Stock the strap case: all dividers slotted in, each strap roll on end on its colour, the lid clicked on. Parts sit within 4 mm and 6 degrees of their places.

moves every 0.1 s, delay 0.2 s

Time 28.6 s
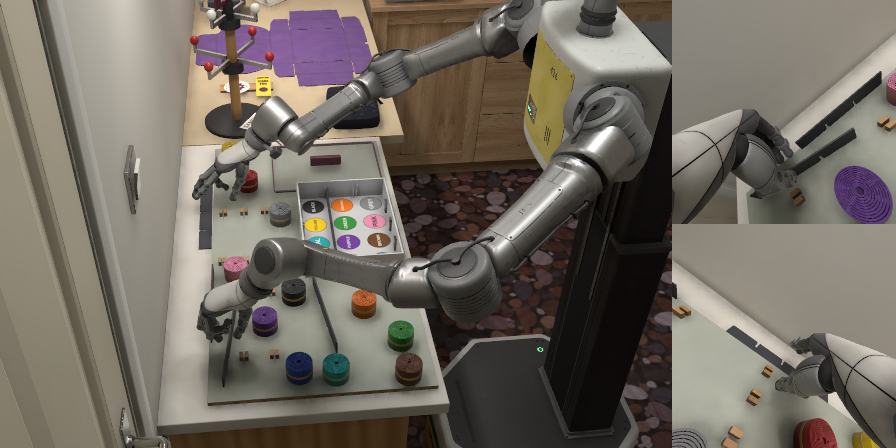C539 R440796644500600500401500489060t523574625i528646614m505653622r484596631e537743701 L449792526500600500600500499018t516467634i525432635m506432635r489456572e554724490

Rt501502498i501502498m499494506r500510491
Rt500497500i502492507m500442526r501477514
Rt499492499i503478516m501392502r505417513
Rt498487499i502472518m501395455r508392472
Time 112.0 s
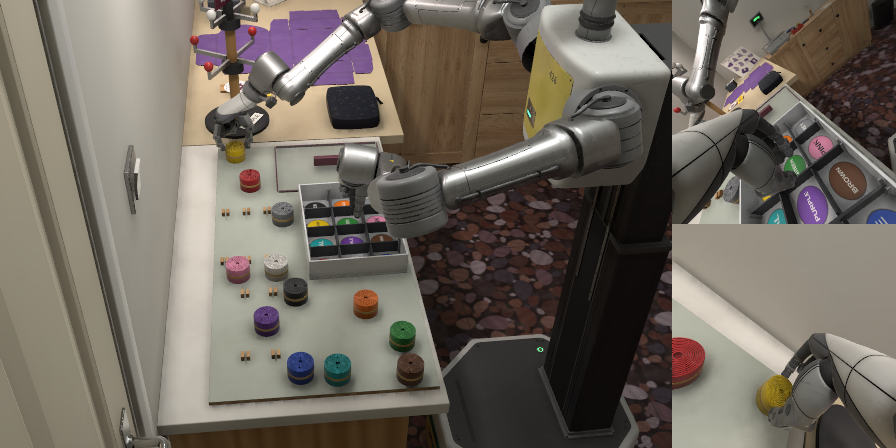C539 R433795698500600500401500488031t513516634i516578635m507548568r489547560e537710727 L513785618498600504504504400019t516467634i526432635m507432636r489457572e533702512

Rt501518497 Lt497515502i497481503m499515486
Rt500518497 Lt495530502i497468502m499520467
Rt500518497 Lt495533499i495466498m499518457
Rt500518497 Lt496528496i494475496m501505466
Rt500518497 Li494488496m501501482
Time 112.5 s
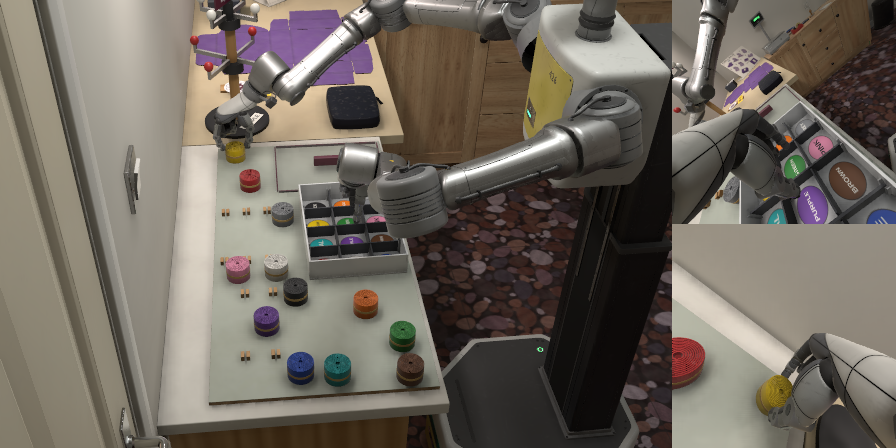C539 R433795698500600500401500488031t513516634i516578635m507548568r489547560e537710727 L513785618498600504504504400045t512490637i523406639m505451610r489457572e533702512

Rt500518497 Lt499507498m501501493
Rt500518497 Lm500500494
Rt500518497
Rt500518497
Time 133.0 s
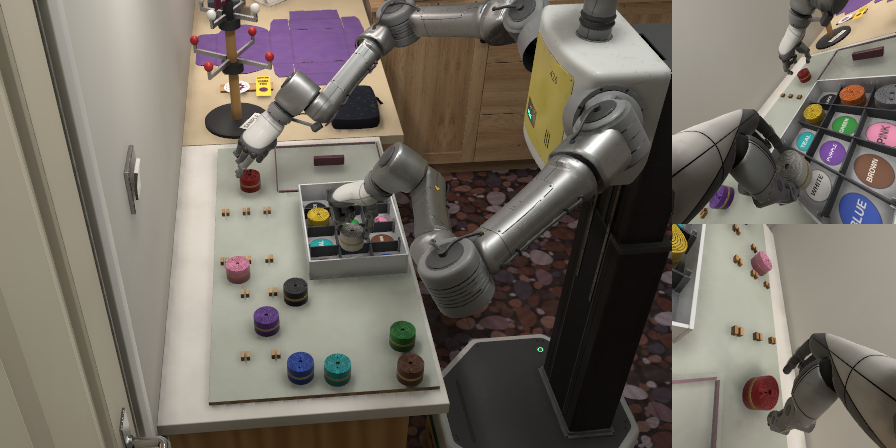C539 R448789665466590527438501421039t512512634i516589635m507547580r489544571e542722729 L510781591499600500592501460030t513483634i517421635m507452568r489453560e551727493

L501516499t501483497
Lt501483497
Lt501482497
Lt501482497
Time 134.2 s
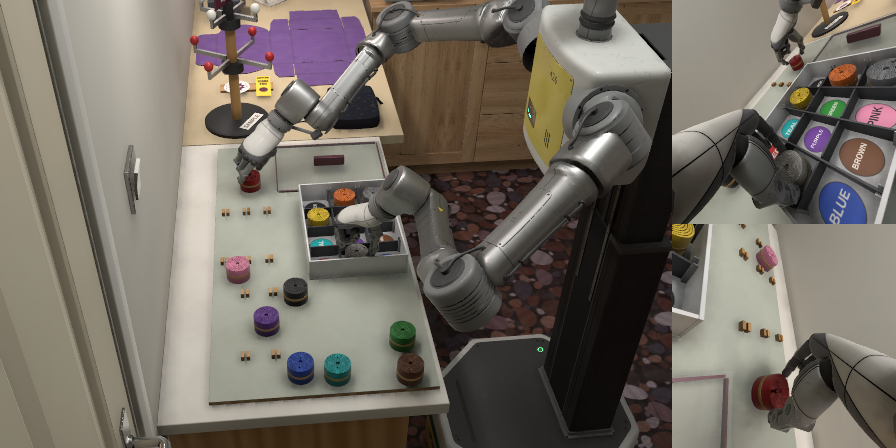C539 R448795665466590527438501421033t513515634i516582635m507547580r489544571e543725728 L512794592500600499592499461033t513485634i516419635m507452568r489453560e555736495

Rt500504499i501495499m500500499 L501482499m500501507r500501505
Rt500510499i501488498m500500497r500500497 L495477494500501500500t499504500m500501509r500501506e494480493
Rt501516498i502482497m500500496 L488478486500502500500t500499500m500501507r500501506e496475488
R501499499t501516498r500500497 L477485473500504500500t500497500m500500505r500501505e503472480
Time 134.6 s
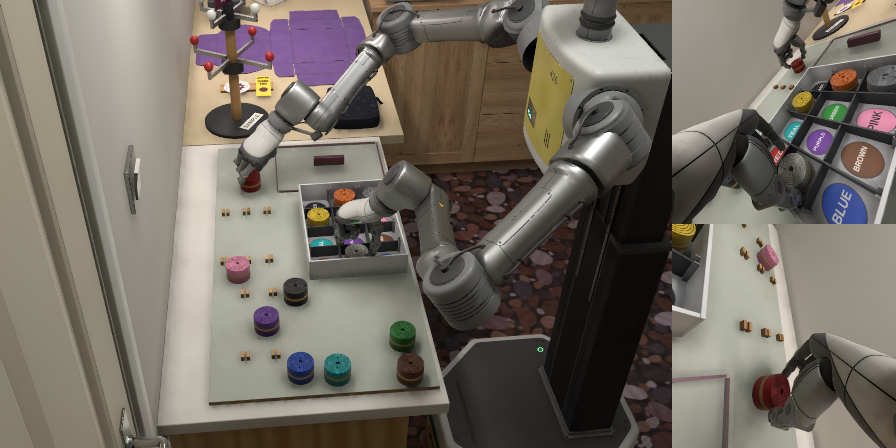C539 R448795665466590527438501421031t513516634i516580635m507547580r489544571e543726728 L512790592500600500592500461041t512490634i516412635m507453573r489454564e554734495

Rt501519497i502482496m500500497r500500497 L468492463500505500500m500500503r500502504e508472476
R501495499t501519497m500500497r500500497 L462496457500506500500r500502503e509471477
R501490499t501519497i502483496m500500497r500500497 L461498456500506500500m500500501e509474480
R502480499499499500500t501519497m500500497r500501497 L461498456501506500500e507474484
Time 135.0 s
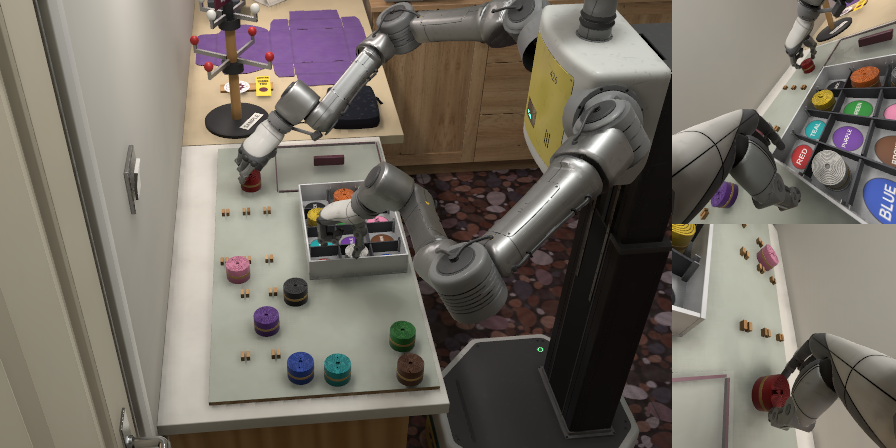C539 R448795665466590527438501421030t513517634i516578635m507547575r489544566e543726728 L501785580500600499589499455039t512488634i516411635m507453579r489456570e555723487

R504471497499498500500t501519497m500500497r500501497 L462499457501506501500e504477489
R509461488500493498500t501519497m500500497r500501497 L462499457500507501500e499475494
R516458477500487496500t501518497m500500497 L463500457500507500500
R523467465499479495500t501519497m500501497r500501498e487460498 L463501458500506500500
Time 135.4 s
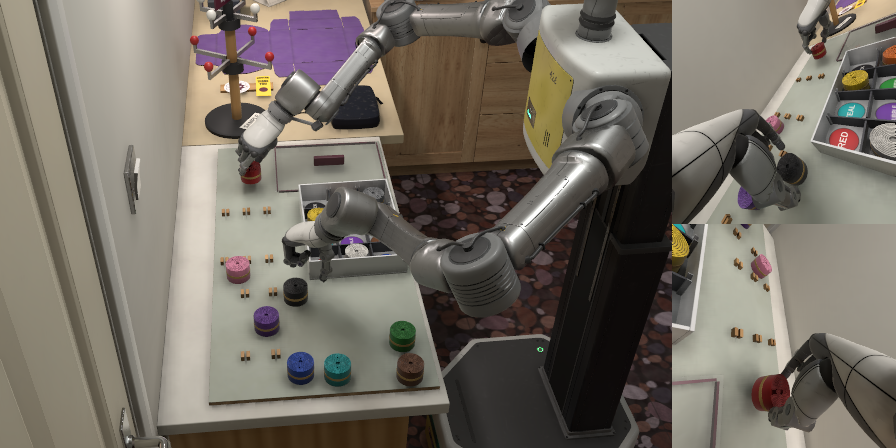C539 R448787664466590526440500420030t513517634i517578635m507547571r489545563e543721730 L485785562500600500585500447039t512487634i516411635m507453580r489457571e558712480

R529482458498474494500t501519497 L464503460500505501500
R531492455498472493500t501518497m500502499r499502499 L472508469500504501500
R532496453498471494500t501518497 L482512479500503501500
R532498453498471496500t501518497 L492509490
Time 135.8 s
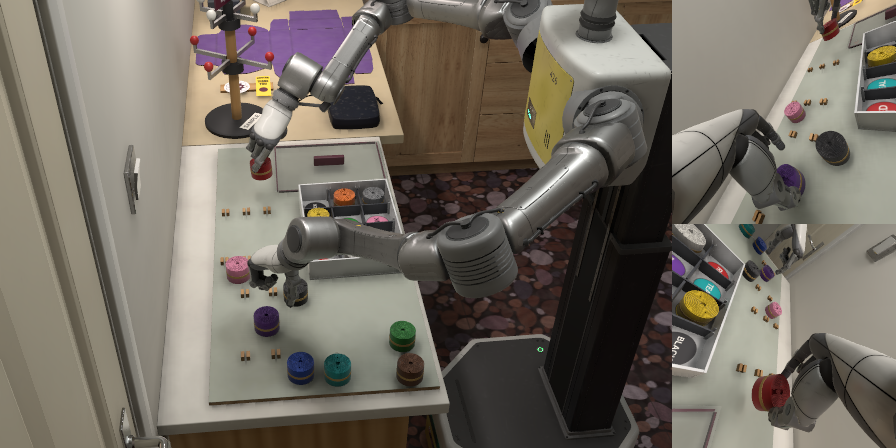C539 R458776649466593514467502406030t513517634i517578635m507548568r489546560e539707730 L469786546500600500580500440039t512487634i516411635m507453580r489457571e555703480

R533499453497471497500t501518497
R533499453497471498500t501518497
R533498452497471499500t502518497
R532499453497471500500t502518497
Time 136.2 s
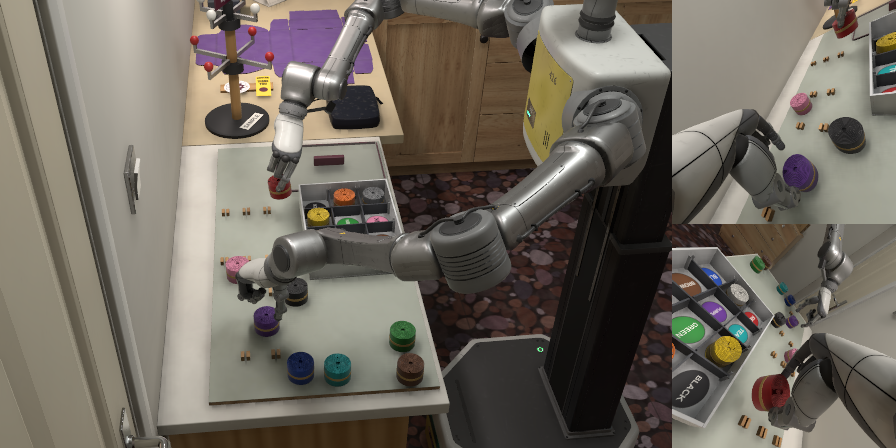C539 R470776629468595498507500400031t513517634i517578635m507549568r488547560e533700724 L466789542500600500579500438039t512487634i516411635m507453580r489457571e553702482

R532500453497470501500t502518497
R532500453497471503500t502518497
R532500454497472504500t502518497e485513467
R531505456497473505500t502518497
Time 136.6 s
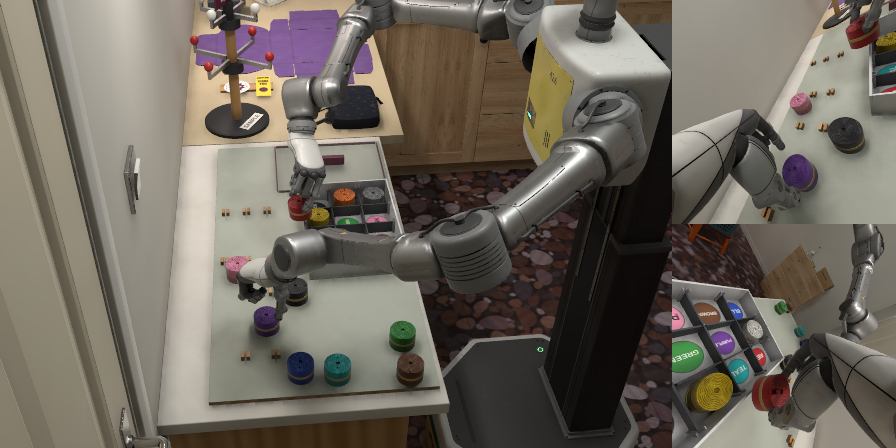C539 R483776610471594482547497412031t513517634i517578635m507549568r488547560e526703714 L466789542500600500579500438039t512487634i516411635m507453580r489457571e554702482

R528511459497475506500t502518497
R520526472498482504500t502518497
R511538486499491502500t502518497
R505538496499497501500t502518497e502525488
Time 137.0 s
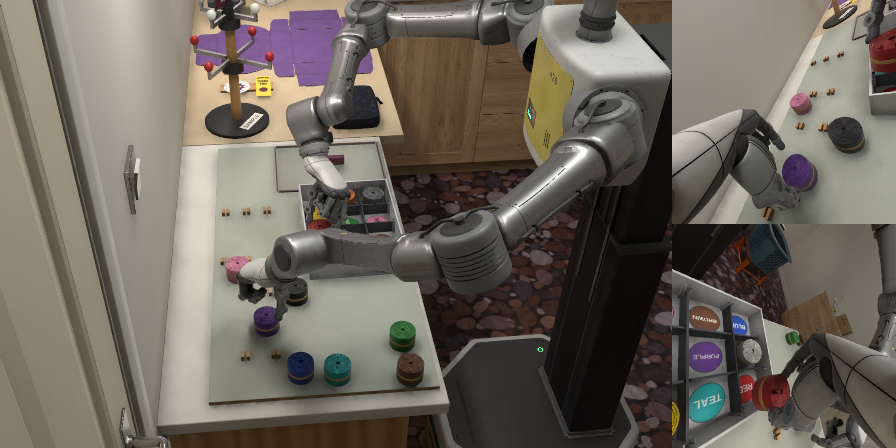C539 R495779591473591468576499435031t513517634i517578635m507549568r488547560e521709701 L466789542500600500579500438039t512487634i516411635m507453580r489457571e554702482

R502529500t502518497e502517492
R501515501t502518497
Rt502518497
R501499501t502518497
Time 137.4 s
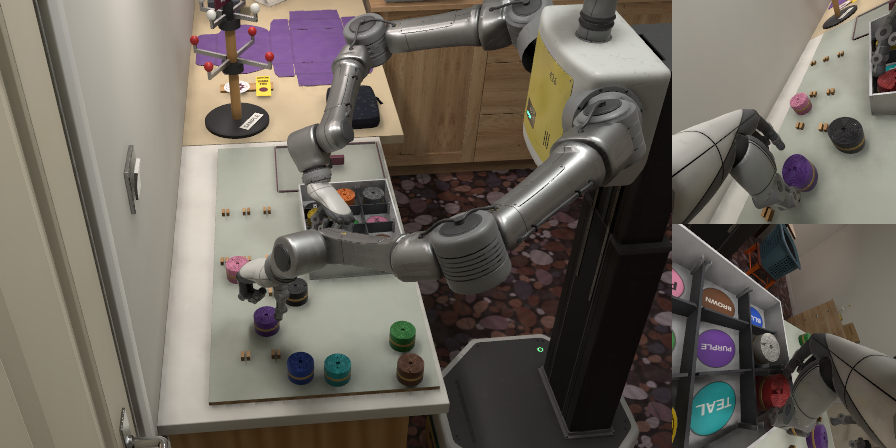C539 R496793589474590465579499439031t513517634i517578635m507549568r488547560e521718695 L466789542500600500579500438039t512487634i516411635m507453580r489457571e554702482

Rt502518497
Rt502518497
Rt502518497
R501498502t502518497 L502499502
Rt502518497
R501499502
hold
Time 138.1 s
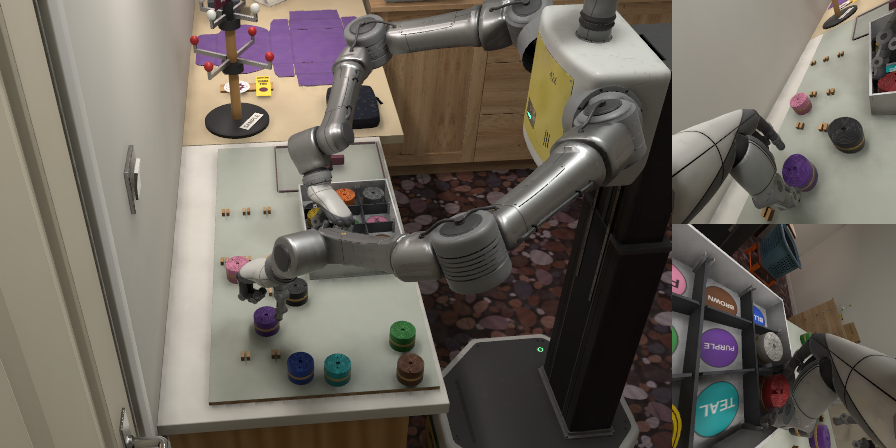C539 R496794589474590465579500438031t513517634i517578635m507549568r488547560e522719695 L466789542500600500579500438039t512487634i516411635m507453580r489457571e554702482

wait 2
R502500500t501510499i501490498 L501506501t500499500i500503500
R502501500t500501500i500499500 L501512502t501497500i500505500
Rt500499500i500501500 L502515502i500505500
R501500501 L501512501499500500500i500505500
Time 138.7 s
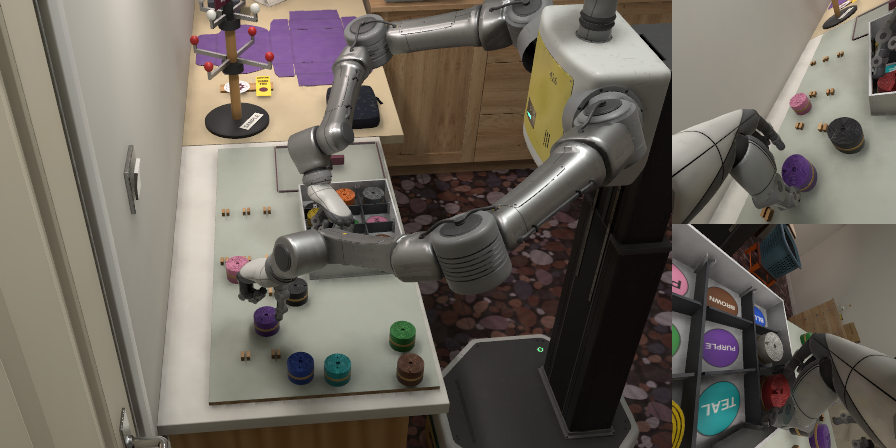C539 R496794590473590465579500438031t513517634i517578635m507549568r488547560e522719696 L466790542500600500579500438039t512487634i516412635m507453580r489457571e553703483

R502500502t500499500i500501500 L501507500t500498500i500505500
R503498503t500499500
R504489504t499496500i500504500 Lt500498500i500499500
R504480506t499494500i500508500m500499505r500498505 Lt501497500
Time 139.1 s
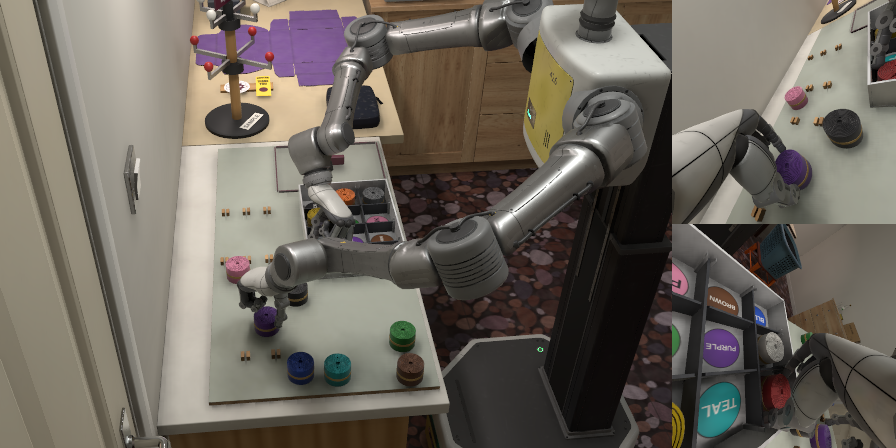C539 R496794590473590465579500438034t513515634i517581635m507549568r488547560e522720696 L466795542500600500579500438033t513484634i516418635m507453580r489457571e553706484

R500476512501503498500t499496500m500498508r500499505 L502499501t500501500i500501500
R496477520502508494500t500499500m500498508r501499506 Lt500495499i500508499m500500499r500500499
R490479533503514490500t501502500m500500506r501499505e506483524 Lt500488499i501515498m500500497r500500497
R486482545503519487500m500500504r500499505e509482529 L501498501t501483498i502517497m500500496
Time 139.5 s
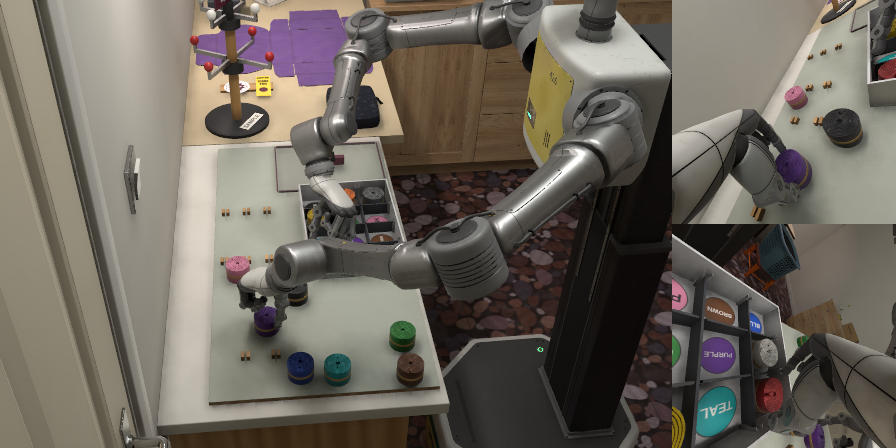C539 R497788592474590466578499437041t512510634i516588636m507548573r488546564e522716699 L466795542500600499579500438032t513483634i516417635m507453580r489457571e553707484

R483485551505522486500m500500503r500498504 L501494501t501483498r500500497
R483488553506524486500t500501500 L501489501t501481497i502517497m500500497r500500497
R483489553507524487500 L502479501t501482497m500500497r500500497
R484490553507524489500e513480525 L504470503t501482497m500500497r500500497
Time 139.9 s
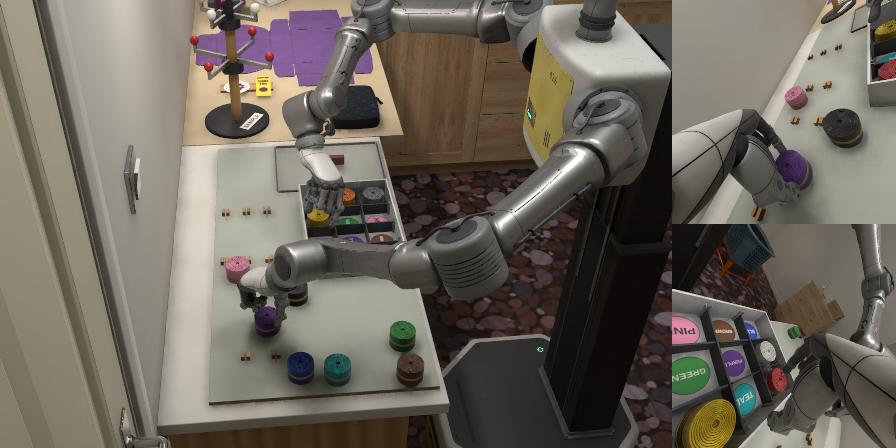C539 R492781609482596477559491420040t512512634i516589636m507547579r489544570e526708711 L466795542500600499579500438029t513482634i517421635m507453576r489457568e553706484

R484490551508524490500 L510464514t501482497m500500497r500499497
R485491549509523491500 L518465526t501482497m500500497r500499497e500484498
R487495540508519493500 L526477538t501482497m500500497r500499497e498495501
R491499529506514495500 L530491545t501482497m500499497r500499498
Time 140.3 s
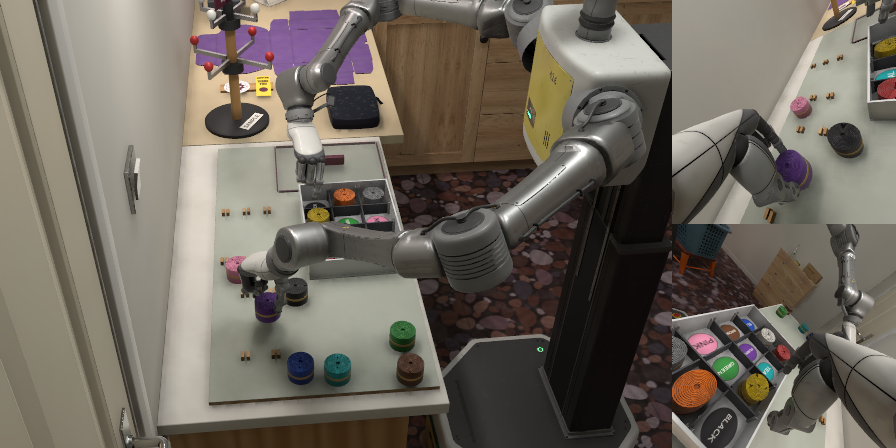C539 R485777631493599491526493404039t512512634i516589636m507547580r489543571e532700723 L467784544500600499579500438029t513482634i517420635m507453572r489456564e554700481

R495500515 L533500548t501482497r500499498
R498500505501503499500 L532500549t501482497m500499498r500498499
R501500500 L533500548t501482497m500499499
L533499548t501482497
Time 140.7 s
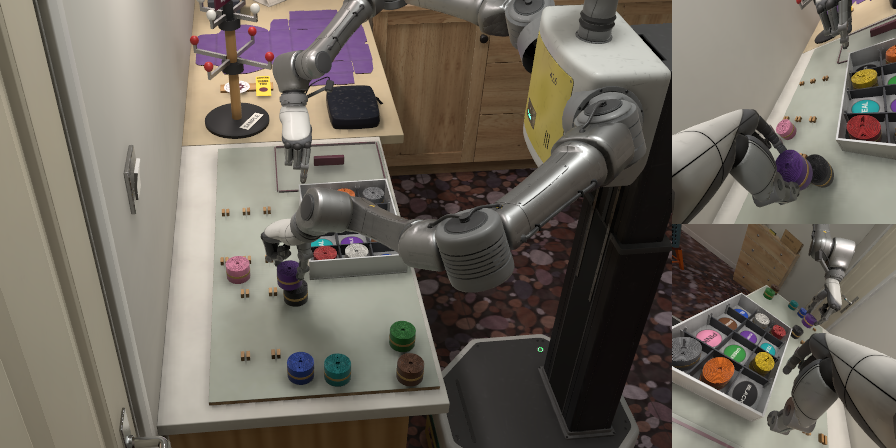C539 R481776645500600499505499400039t512512634i516589636m507547580r489543571e535696728 L478778562500600499579500438029t513482634i517420635m507452569r489455561e554702482

L533499548t501482497
L533499549t501482497e485517523
L532500548t501482497e484517526
L533500548t501482497e483518530
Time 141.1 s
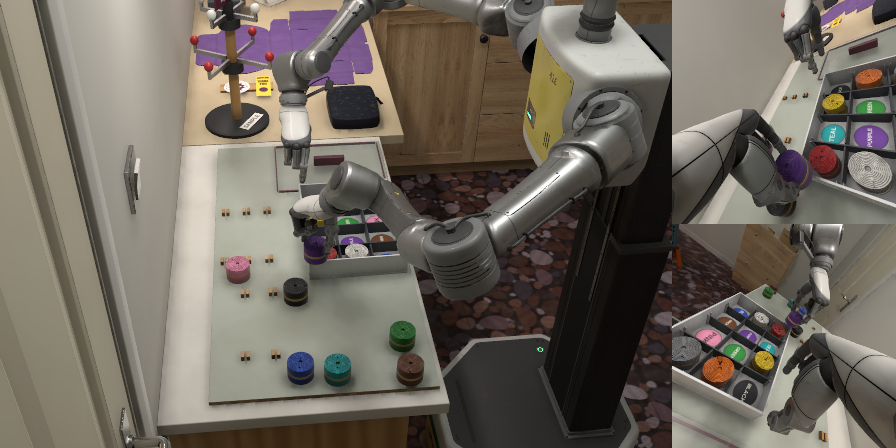C539 R481776645500600499505499400039t512512634i516589636m507547580r489543571e535696728 L492778581500600499579500438030t513482634i517420635m507451568r489453561e550710487

L533501547t501482497e483518532
L530504544t501482497
L521519530t501482497
L511534514t501482497
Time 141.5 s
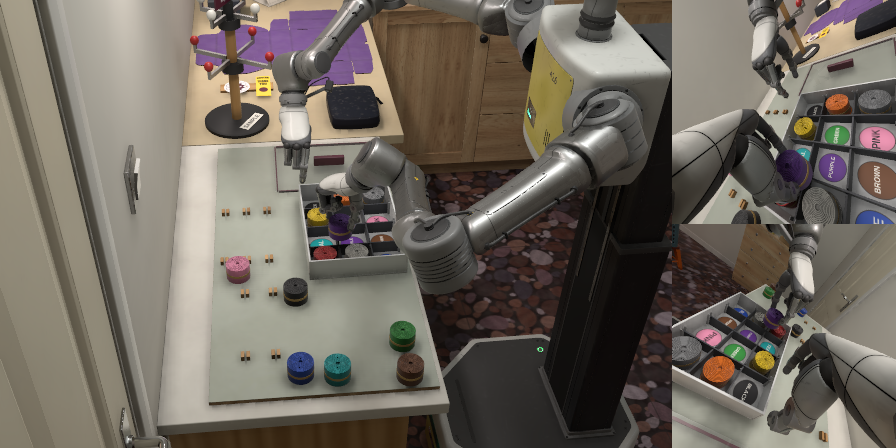C539 R481777645500600499505499400039t512512634i516589636m507547580r489543571e535695727 L505779601500600499579500438030t513482634i517420635m507451568r489453561e544717499

L504536502t501482497
L502528499t501482497
L501515499t501482497
Lt501482497
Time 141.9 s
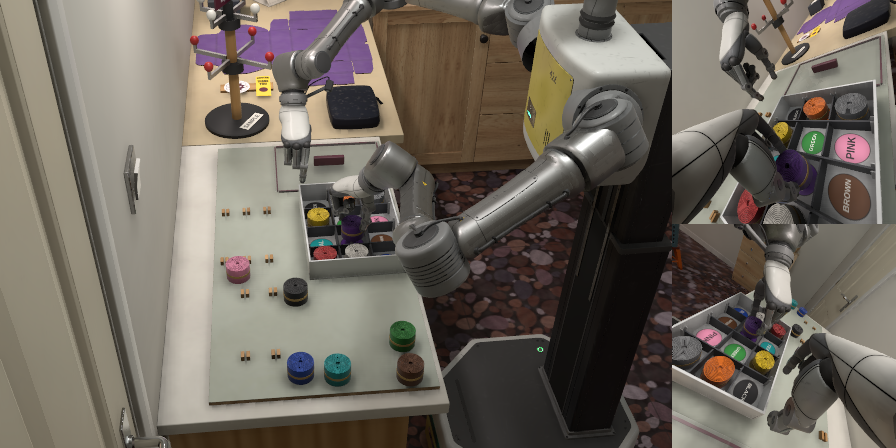C539 R481777645500600499505499400039t512512634i516589636m507547580r489543571e535695727 L510790610500600499579499438030t513482634i517420635m507451568r489453561e543729507

Lt501482497
Lt501482497
Lt501482497
Lt501482497
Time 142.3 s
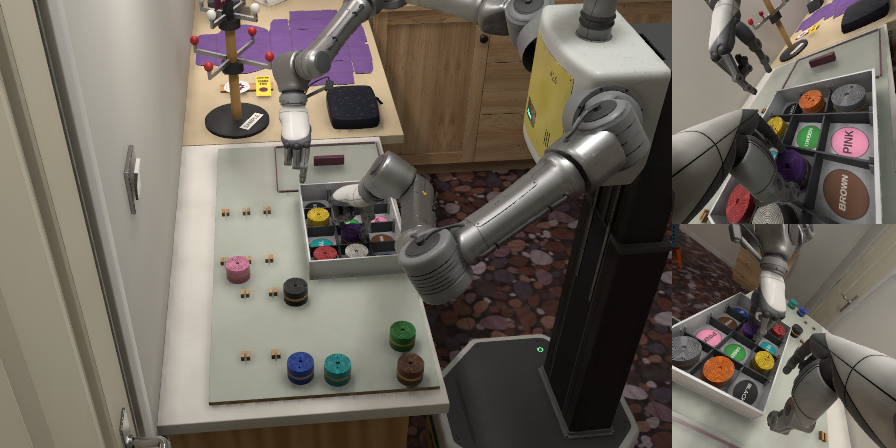C539 R481777645500600499505499400039t512512634i516589636m507547580r489543571e535695727 L510794610500600499579499438030t513482634i517420635m507451568r489453561e545732507

R502499498 L501499498t501482497
R502499497 L501499497t501482497
Lt501482497
Lt501482497
Lt501482497
Lt501482497
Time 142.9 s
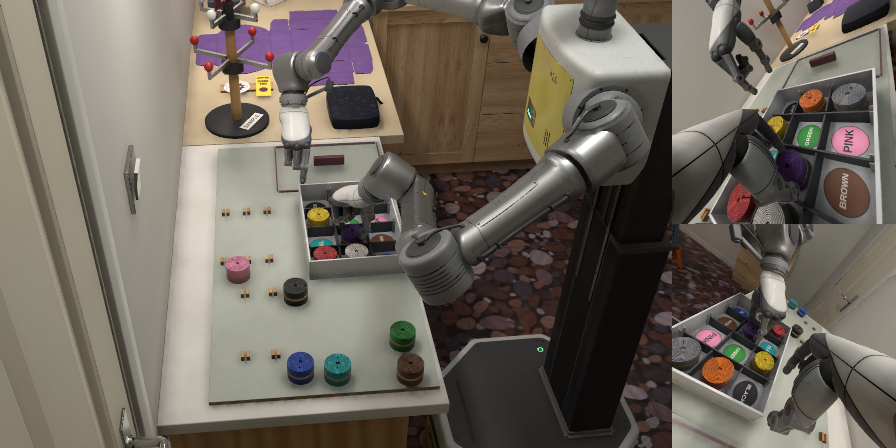C539 R481777644500600499505499400039t512512634i516589636m507547580r489543571e535695727 L510794609500600499579500438030t513482634i517420635m507451568r489453561e545732506

L501499499t501490499i501510499
R501498499 L501500499t500499500i500501500
L501501498t500501500i500499500
hold
Lt500501500
Lt500501500i500499500
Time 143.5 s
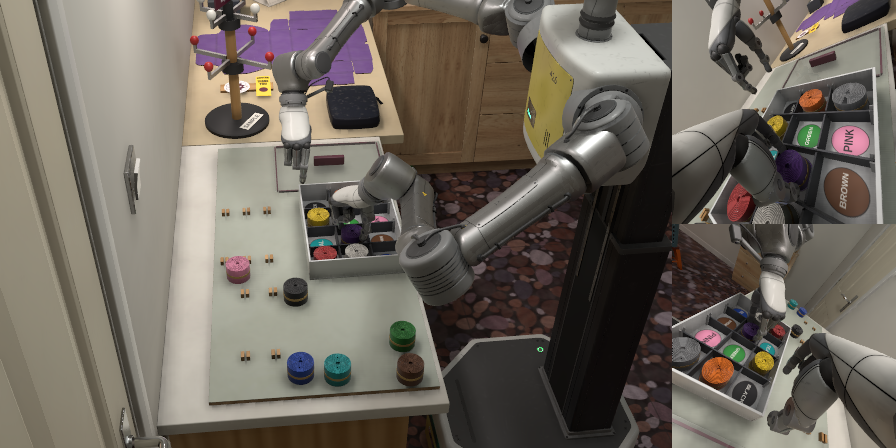C539 R481776644500600499505499400039t512512634i516589636m507547580r489543571e535695727 L510794609500600499579499438032t513483634i516419636m507451568r489453561e545732506

R502500499 L501495499t499504500i500496500
L501486499t499507500i500491500m500501505r500502505e495488499
R501500494501501501500 L502479496t499505500i500493500m500501506r500503507e494482496
R501500484502504502500 L504477487t500501500i500497500m500500506r500503507
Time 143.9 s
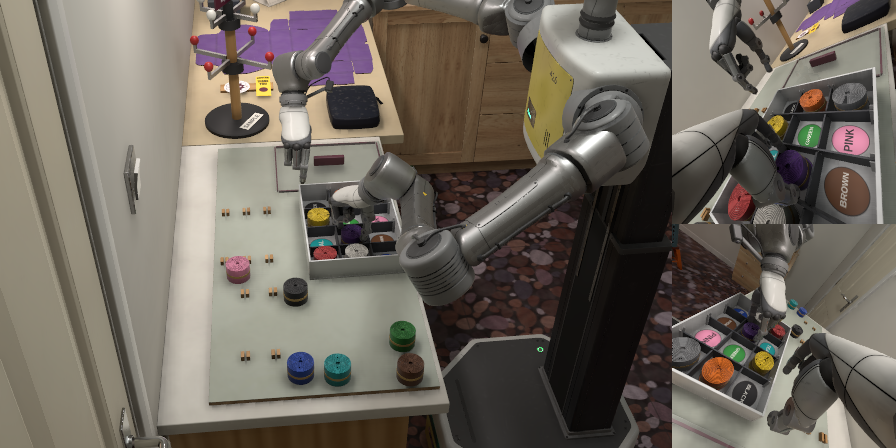C539 R481777644500600499505499400039t512512634i516589636m507547580r489543571e535695727 L510793609500600499579499438036t513486634i516416636m507451568r489454561e545731506

R502501470503507504500 L508482474m500500507r500501505
R502502457504510506500e483493477 L512488458t501498500m500500506r500500504
R503502448505512507500 L516494447m500501505
R503502445504512508500 L517497443
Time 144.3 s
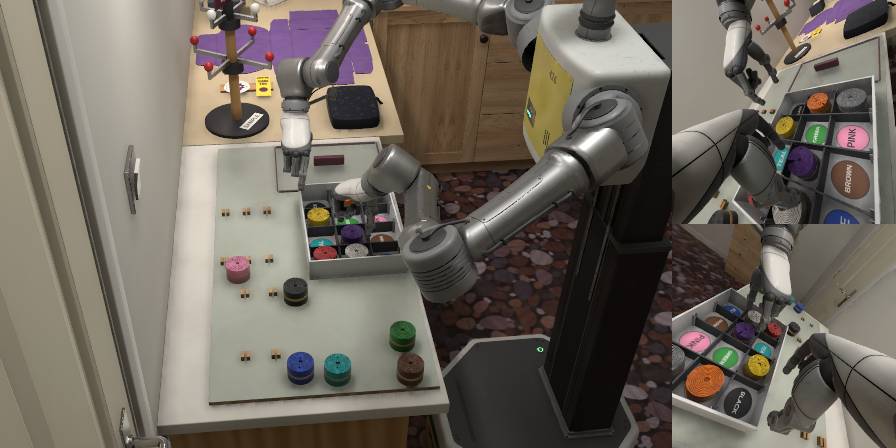C539 R481777637497600503498503400039t512512634i516589636m507547580r489543571e533695724 L512785602500600499579500438041t512489634i516411636m507452577r489457569e545725500

R503503445503513509500 L517499444e537482454
R503503446503513509500 L516500446e539479457
R503504447502513509500 L516500446e542477460
R502504447502513510500 L516500445e545476463
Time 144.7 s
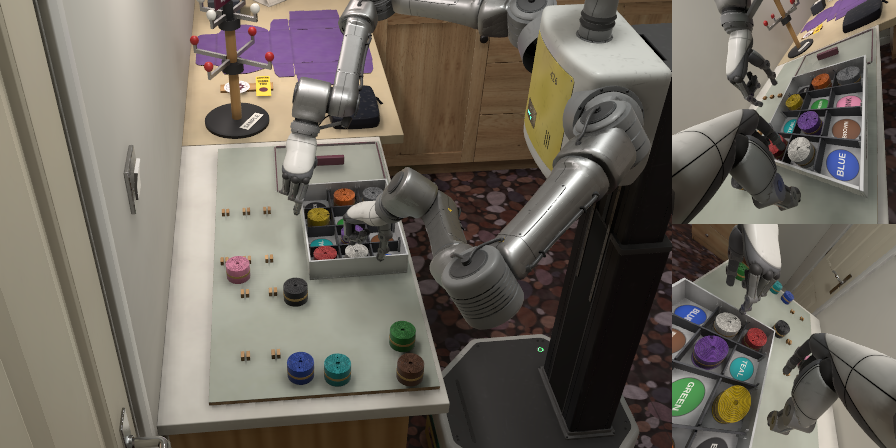C539 R481779615488599511479508403039t512512634i516589636m507547580r489543571e525696712 L518784579499600500579500438039t512488634i516411636m507453580r489457571e559719481

R502504447502513510500 L516500445e546473466
R502503446502513510500 L516500445
R502504447502513510500 L516499445
R502505448502512510500 L516499446
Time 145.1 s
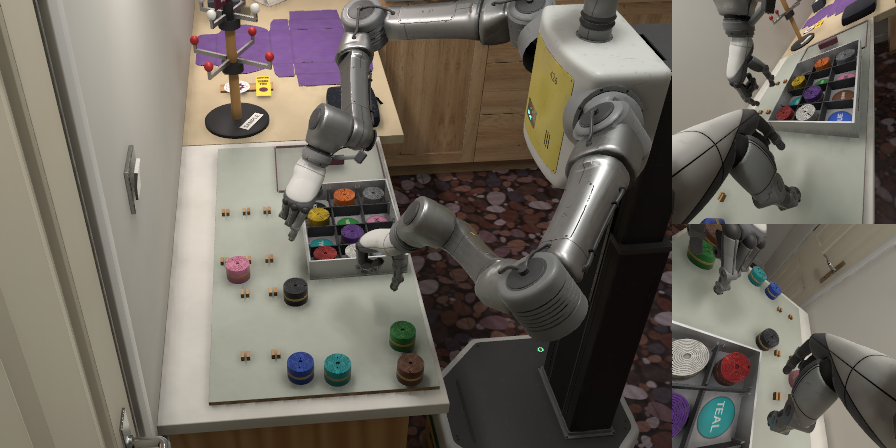C539 R481781594479596517461508408039t512512634i516589636m507547580r489543571e519709696 L524784556500600500579500438039t512488634i516411636m507453580r489457571e578709465

R502506450501512510500 L516499446
R502509452501511510500 L516500446
R502513460500509509500 L516501447
R502516474500506506500e507515464 L515503449
